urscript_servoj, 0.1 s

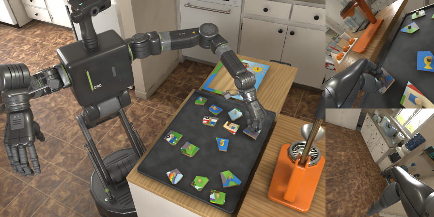R joints 124 46 -80 74 -106 104 -136, 531 -349 459, 0 0 -100, 92 -39 0, 96, tips 15 -12 123, 21 106 124, 4 106 125, -13 107 122, -28 104 102. L joints 94 71 -108 79 92 -36 2, 538 487 53, 0 0 -100, -99 10 0, 4, tips 15 -37 125, 24 -56 126, 6 -58 126, -10 -40 61, -21 -39 56. Torso joints 297. Base. Camera 1195 -278 1102, -66 32 -68, 51 86 -8
servoj([2.1684, 0.8046, -1.3941, 1.2962, -1.8547, 1.8073, -2.3718]) # right
rq_move(0) # right
set_thumb([0.015, -0.012, 0.123]) # right
set_index([0.021, 0.106, 0.124]) # right
set_middle([0.004, 0.106, 0.125]) # right
set_ring([-0.013, 0.107, 0.122]) # right
set_little([-0.028, 0.104, 0.102]) # right
servoj([1.6323, 1.2478, -1.8880, 1.3824, 1.6074, -0.6362, 0.0364]) # left
rq_move(243) # left
set_thumb([0.015, -0.037, 0.125]) # left
set_index([0.024, -0.056, 0.126]) # left
set_middle([0.006, -0.058, 0.126]) # left
set_ring([-0.010, -0.040, 0.061]) # left
set_little([-0.021, -0.039, 0.056]) # left
set_torso([0.297])
set_base([0.000, 0.000, 0.0000])

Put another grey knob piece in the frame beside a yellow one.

servoj([2.1689, 0.8050, -1.3939, 1.2976, -1.8545, 1.8080, -2.3709]) # right
servoj([1.6379, 1.3461, -1.8272, 1.4113, 1.7749, -0.7180, -0.2664]) # left
rq_move(255) # left
set_thumb([0.015, -0.043, 0.123]) # left
set_index([0.024, -0.053, 0.125]) # left
set_middle([0.006, -0.054, 0.124]) # left
set_ring([-0.010, -0.041, 0.060]) # left
set_little([-0.021, -0.040, 0.055]) # left
set_base([0.000, 0.000, -0.0001])
